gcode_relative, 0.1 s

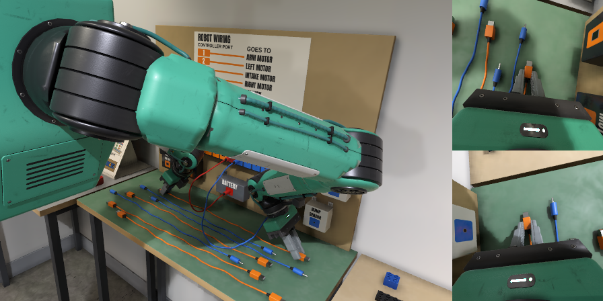R 584 -302 816, 5 -57 -82, -100 -3 -4, 15. L 589 238 816, -3 58 -81, 100 6 0, 15. Base. Camera -146 -589 1385, 75 57 -35, 62 -79 5

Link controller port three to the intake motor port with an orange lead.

T1 G91 G1 X-1.7 Y0.7 Z5.3 A0.0 B0.0 C0.0 S0.2
T2 G91 G1 X-2.0 Y-0.6 Z5.3 A0.0 B0.0 C0.0 S0.0
